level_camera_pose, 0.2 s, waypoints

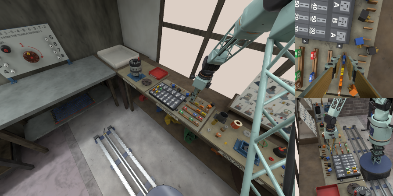R 402 668 592, 0 100 0, 72 0 69, 22. Base. Camera 711, 0 74 67, 100 0 0
R601667398500600500572500569022 B500500500

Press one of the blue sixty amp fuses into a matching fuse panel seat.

R601670398500600500572500569022
